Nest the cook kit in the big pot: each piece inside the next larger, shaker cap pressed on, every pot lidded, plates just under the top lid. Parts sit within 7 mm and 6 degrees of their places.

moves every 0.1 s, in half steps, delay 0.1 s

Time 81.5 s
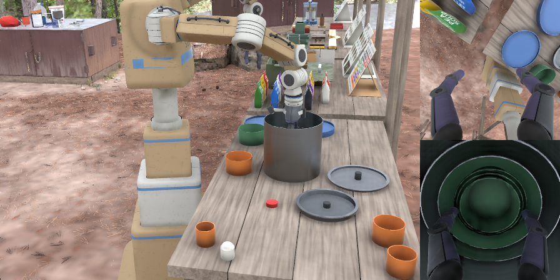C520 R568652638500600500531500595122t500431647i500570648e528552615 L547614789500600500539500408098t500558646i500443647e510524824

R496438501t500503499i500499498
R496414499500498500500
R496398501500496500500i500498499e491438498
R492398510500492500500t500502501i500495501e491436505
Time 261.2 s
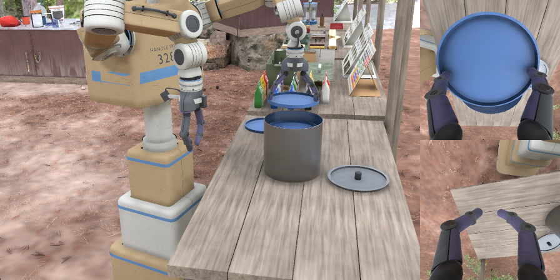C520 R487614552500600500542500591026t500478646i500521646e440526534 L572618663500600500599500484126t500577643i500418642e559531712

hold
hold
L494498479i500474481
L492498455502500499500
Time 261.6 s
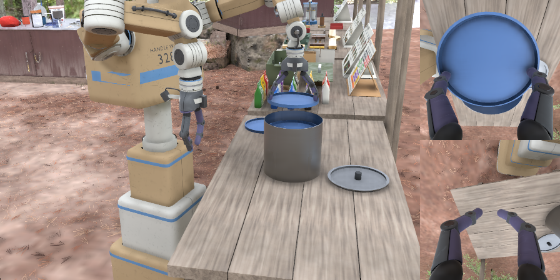C520 R487614552500600500542500591026t500478646i500521646e440526534 L572618663500600500599500484126t500577643i500418642e558531711

L487496429
L485496415501500498500i500474480
L483500415t500517492i500473480
L486504431
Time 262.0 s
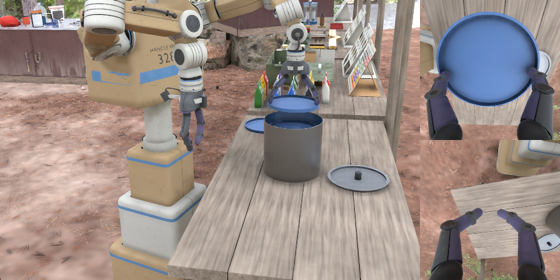C520 R487615552500600500542500591026t500478646i500521646e440526534 L570618647500600501599500484126t500576643i500418641e554532693

L490518457499500498500
L494530479t500518490i500474480
L498532492499500498500t500519489
L498530501t500520489
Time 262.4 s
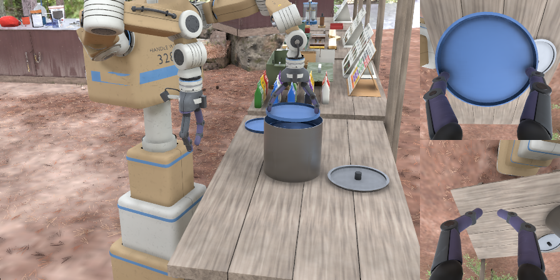C520 R487615552500600500542500591026t500478646i500521646e440526534 L569622638501600502599499484126t500575644i500416641e551535686

L499532504t500520489
L497538505t500506499i500489494
L497534505t500496502i500505504
L497528505t500494502i500508506
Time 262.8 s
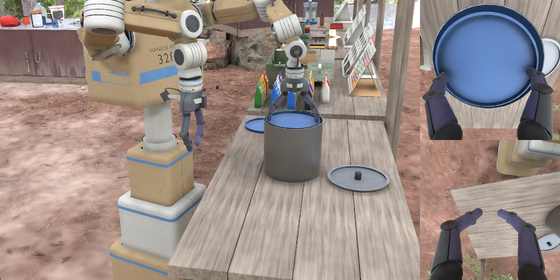C520 R487615552500600500542500591026t500478646i500521646e440526534 L569630638501600502599499484126t500575644i500417640e551541685

L497514503t500499501i500512506
Lt500502501i500513504
Lt500500501i500509503
Li500505502
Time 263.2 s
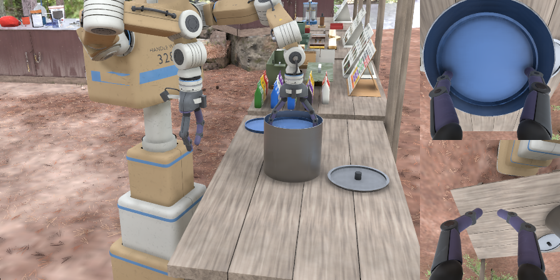C520 R487614552500600500542500591026t500478646i500521646e440526534 L568634638502600502599499484126t500575646i500423644e551543685

Lt500495500i500508502
L499496504e497492497
L499486504t500494503i500506503
L499472504t500483505i500526508
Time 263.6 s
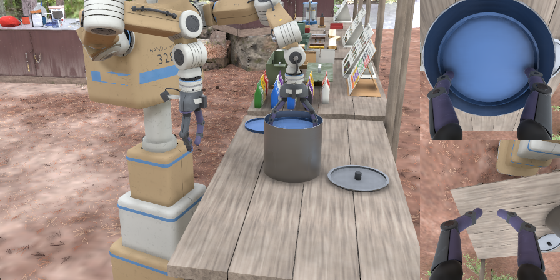C520 R487615552500600500542500591026t500478646i500521646e440526534 L568634638501600502599499484126t500573645i500426645e551542685

L498456507t500502500i500500501
L498446515
L495446528
L492454554i500494498
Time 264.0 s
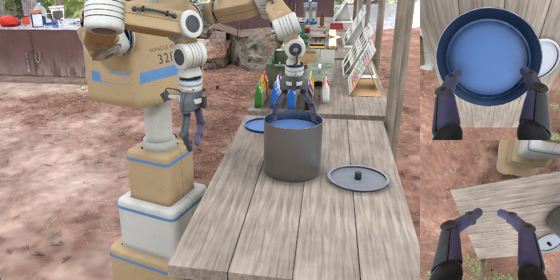C520 R487615552500600500542500591026t500478646i500521646e440526534 L568626639502600502599498484119t500569647i500434649e551537687

L491468581e522466575
L491482604e524466595
L489494613e521480600
L488498617e518494607
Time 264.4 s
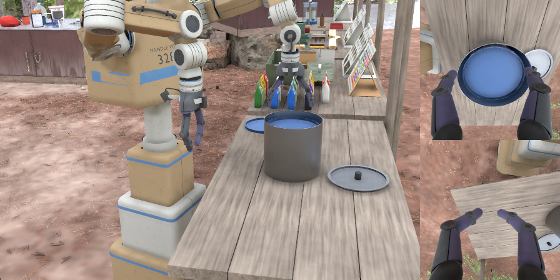C520 R487614552500600500542500591026t500478646i500521646e440526534 L567619657502600501599498484126t500573646i500428647e557528709

L488500617501500502500e510498607
L488502615
L488508615
L489520613501500502500
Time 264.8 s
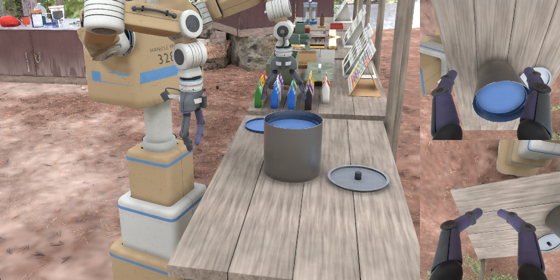C520 R487614552500600500542500591026t500478646i500521646e440526534 L565619678502600501599498484126t500573646i500428647e558528727

L489534606
L493546605
L498552602
L502554601
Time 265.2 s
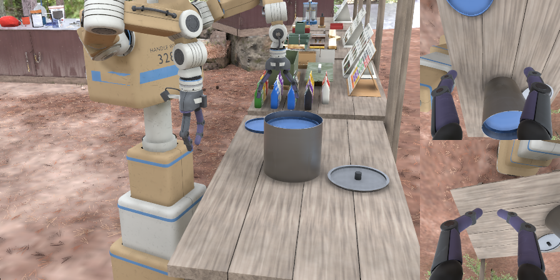C520 R487614553500600500542500591026t500478646i500521646e440526534 L563627701501600500599499484126t500573646i500428647e555535749

L504552598500500500500
L501552597
L496554600500500500500
Re504502501 L489552596e443552565
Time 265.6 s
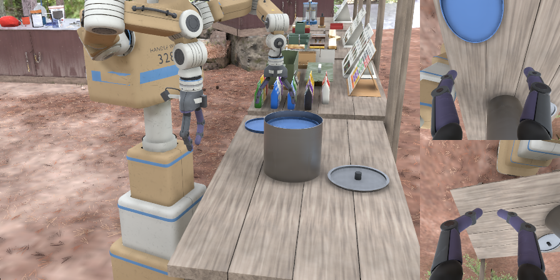C520 R487614553500600500542500591026t500478646i500521646e440526534 L563640726500600500599500484126t500573646i500428647e543548771

L484552593
L477550593
L475546585
L477536568
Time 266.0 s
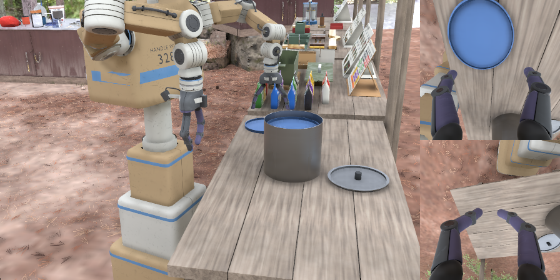C520 R487614553500600500542500591026t500478646i500521646e440526534 L561651743500600500599500484126t500573646i500428647e533555781

L482526548
L490512523500500500500
hold
hold
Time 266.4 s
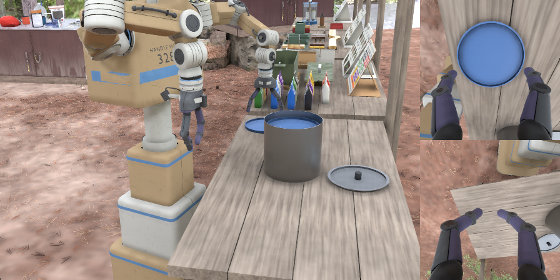C520 R487614553500600500542500591026t500478646i500521646e440526534 L557657754500600500599500484126t500573646i500428647e526557786

hold
hold
hold
L497496497
hold
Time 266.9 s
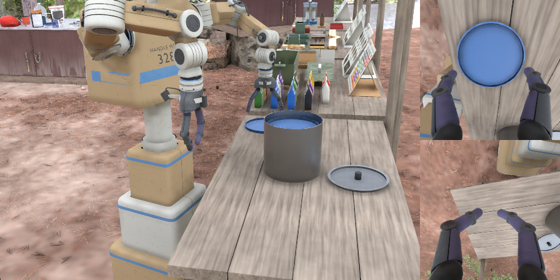C520 R487614553499600500542500591026t500478646i500521646e440526534 L557657754500600500599500484126t500573646i500428647e525557786

L497496497
hold
hold
hold
L500522500
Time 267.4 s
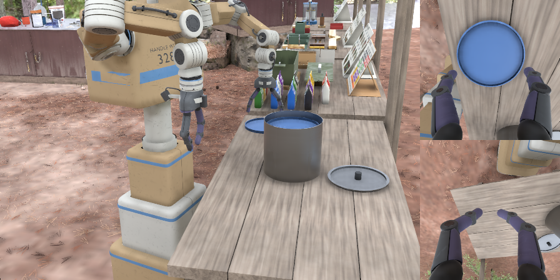C520 R487614553499600500542500591026t500478646i500521646e440526534 L557657754500600500599500484126t500573646i500428647e526557785

L500546500
L498556501
L498556501e531510475
L498546501e521516480
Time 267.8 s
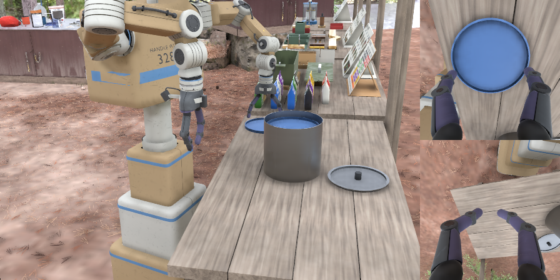C520 R487614553499600500542500591026t500478646i500521646e440526534 L557665754499600500599501484126t500573646i500428647e531557782

L498534501t500504498i500495498e513514486
L496518501
L496508499501500502500t500505498i500495498
L498506499t500507497i500492496
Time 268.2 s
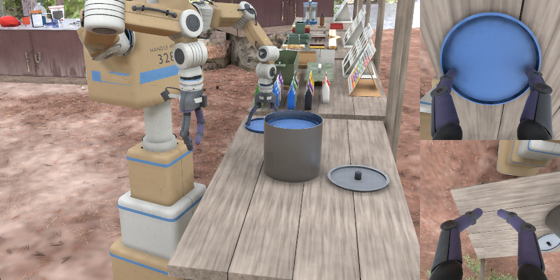C520 R487614553500600500542500591026t500478646i500521646e440526534 L557673754500600500599500484126t500576645i500425646e535560779

L500506500501500502500t500504499i500495498
L500506500501500504500t500510494i500490494
Lt500509494i500489493
L498500501t500509494i500488493
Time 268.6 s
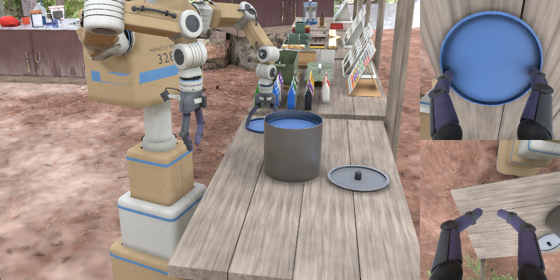C520 R487614552500600500542500591026t500478646i500521646e441526534 L557674754499600500599501484126t500581642i500423644e536560778

L498494501499500504500t500509494i500486492
L498484501t500508495i500485492
L498474501t500507496i500484491
L496480501i500483490
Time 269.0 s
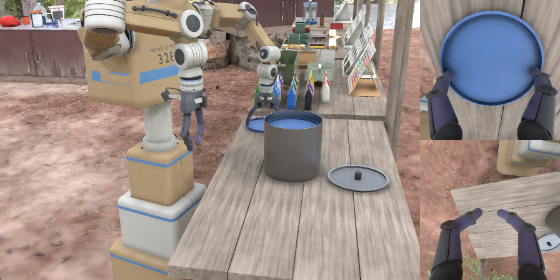C520 R487614553499600500542500591026t500478646i500521646e440526534 L558673754497600500599503484126t500581641i500423643e535560779

L496490501t500506497i500482490
Lt500506497i500481489
Lt500506497i500481489
Lt500507497i500481489
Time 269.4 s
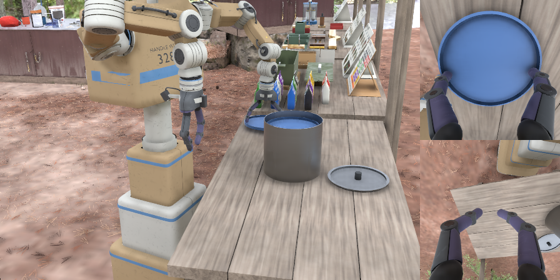C520 R487614553500600500542500591026t500478646i500521646e440526534 L557671754497600500599503484126t500578642i500420642e534559780

Lt500507497
L499480496t500508497i500482489
L500454494t500509497
L504426482500502500500
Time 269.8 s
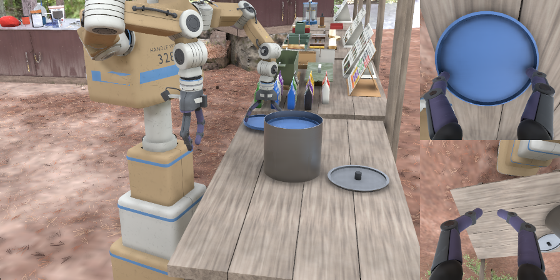C520 R487614553499600500542500591026t500478646i500521646e440526534 L558668754497600500599503484126t500574643i500416641e533558781

L506408467500506500500
L513398455499510498500
L515398448501512498500
L514416453502510499500t500511495
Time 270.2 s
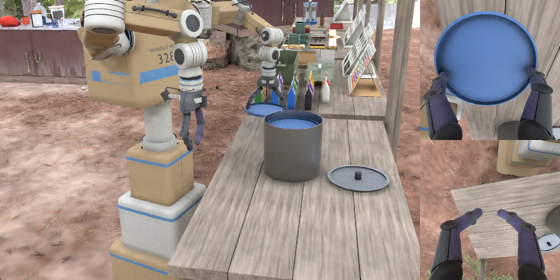C520 R487614553499600500542500591026t500478646i500521646e440526534 L560652748498600500598502480126t500574644i500416640e530555783

L509438464500506500500t500512495
L505454474500506500500
Re502500501 L505458474500506500500e521484484
Re502500501 L505456474500504500500t500513494e524470481
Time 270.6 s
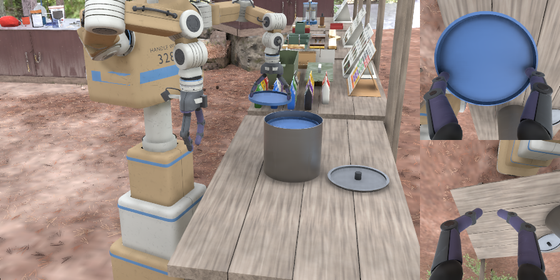C520 R487614553499600500542500591026t500478646i500521646e440526534 L562637739499600500597501474126t500574644i500416641e535553780

Re502498501 L512440466499506498500e526450474
L513422457499508498500e528432466
L510424460500508500500t500514493e525440468
L508440469500506500500e517452473
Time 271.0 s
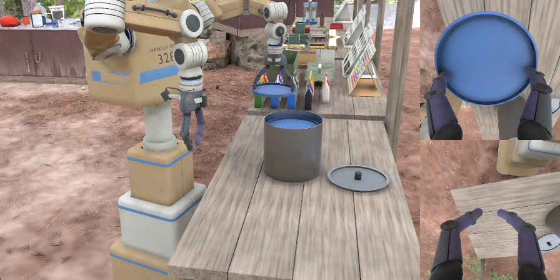C520 R487614553499600500542501591026t500478646i500521646e440526535 L565624731500600500595500469126t500574644i500416641e539541774

L504468482t500515493i500484490
L500486494t500515493
hold
Lt500514493
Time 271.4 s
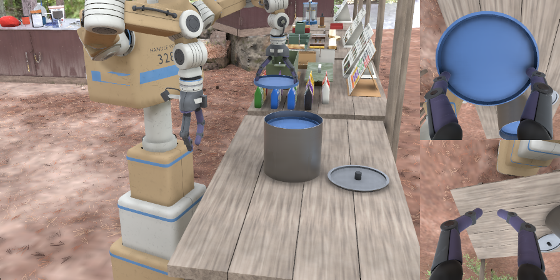C520 R487614553499600500542500591026t500478646i500521646e440526535 L566618728500600500595500468126t500576644i500418642e540538772

Lt500514492i500481488
B500501496
Li500481487 B499503487
Li500480487 B497506476
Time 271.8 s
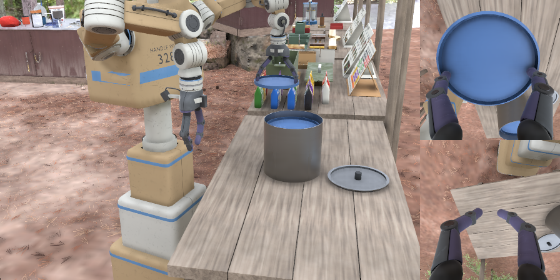C520 R486614552499600500543500590026t500478646i500521646e438526535 L567618728500600500594500467126t500577643i500418642e542538772

Li500480486 B496509465
Li500479486 B496511455
Lt500513494 B495513446
Li500478485 B494515439
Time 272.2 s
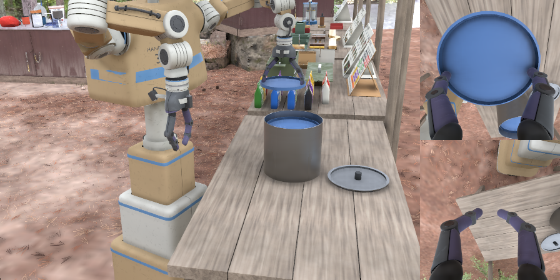C520 R476614553500600500551500586026t500478646i500521646e428526540 L573618720500600500591500458126t500577643i500418642e552538767

B493517432
Lt500513494 B493519425
Li500478485 B493520421
Li500478484 B493520420
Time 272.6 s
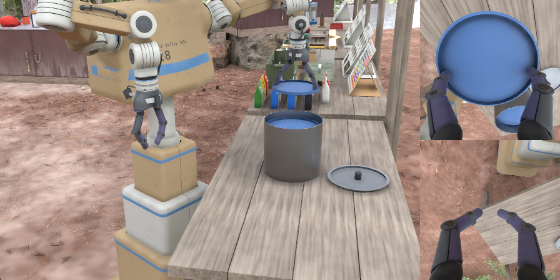C520 R455614558500600500567500574026t500478646i500521646e405526555 L583618702500600500581500441126t500576643i500418641e571538752

B493520420
Li500478484 B493520422
B493520422
Lt500515493i500478485 B493518427
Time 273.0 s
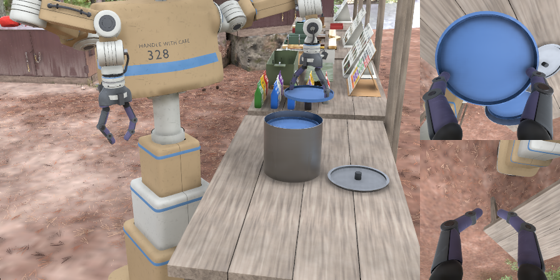C520 R432614569500600500583500556026t500478646i500521646e383526577 L590618678499600500564501423126t500575644i500417640e591538730

Lt500515492 B494516434
Lt500516492i500478485 B494515439
B495513449
Li500478485 B496511457
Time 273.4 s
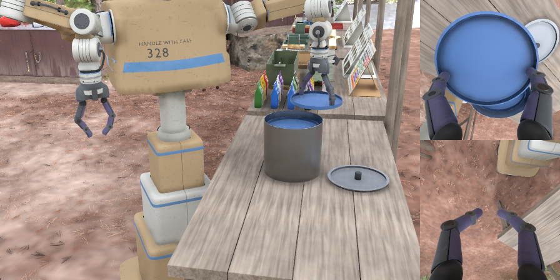C520 R413614583500600500593500537026t500478646i500521646e366526605 L592619656499600500546501411126t500575644i500416640e605538703

B497508467
Lt500517491 B498505479
Lt500518491 B499503490
hold
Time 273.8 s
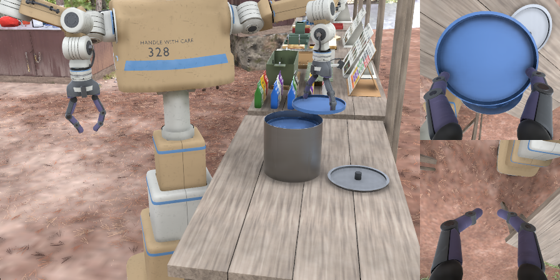C520 R407614590500600500596500528026t500478646i500521646e362526614 L591619647500600500538500407126t500575644i500416641e607538695

Lt500518491
Li500477484
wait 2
Lt500518490
Li500476483
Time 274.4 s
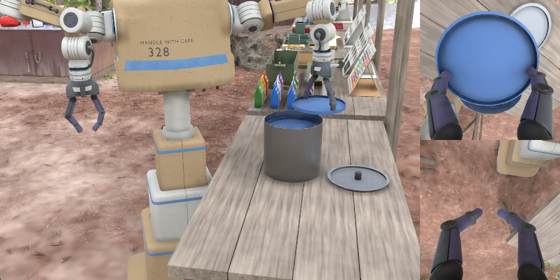C520 R407614590499600500596500528026t500478646i500521646e363526614 L591618647500600500538500407126t500576643i500417642e608538695

Lt500519490
hold
Li500475482
L481496497
L457496487i500474481
L434496476
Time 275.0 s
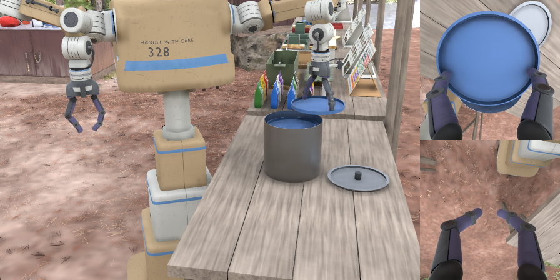C520 R407614590499600500596501528026t500478646i500521646e363526614 L587618645500600500538500407126t500577643i500418642e607536692

L415498469498500501500i500473480
L415502469
L427506476498500501500i500473479e472474433
L453516486i500472479
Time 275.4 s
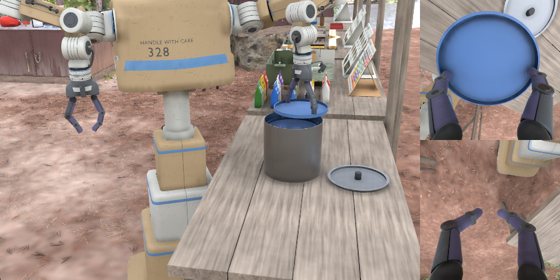C520 R407614590499600500596500528026t500478646i500521646e363526614 L571620638501600499538499407126t500577643i500418642e602530677

L476528496
L492534500t500518491i500472479
L498532501498500501500t500511497i500480487e505532488
L501532502t500496502i500505503
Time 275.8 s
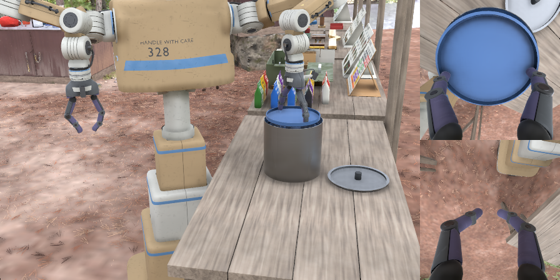C520 R407614590500600500596500528026t500478646i500521646e362526614 L568626637500600499538499408126t500576644i500417641e601531673

L499530504498500501500t500495502i500510505
L499518504t500498500i500513505
Li500512504
hold
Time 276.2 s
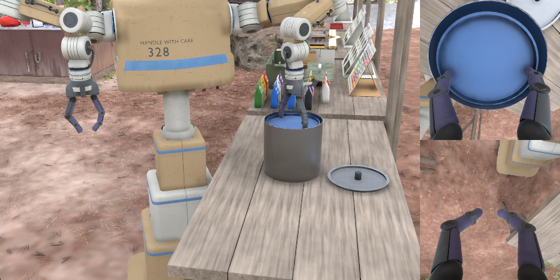C520 R407614590500600500596500528026t500478646i500521646e362526614 L568631638500600498538498408126t500573646i500423644e602536672

L501500502
Lt500496501
L501496502t500491503i500517505
L501490502t500483505i500530507
L501478502t500487504i500524506
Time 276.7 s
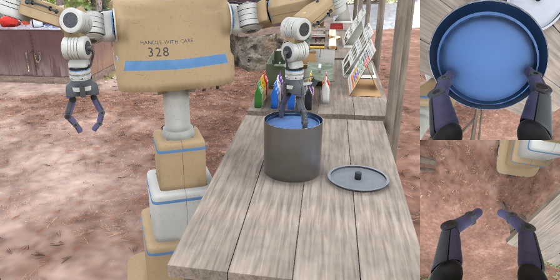C520 R407614590500600500596500528026t500478646i500521646e363526614 L568631638500600499538499408126t500571646i500426645e602536672

L501462502t500503498i500503500
L506452500t500500497i500501497
L519450495t500498497
L541458483t500491499i500505498
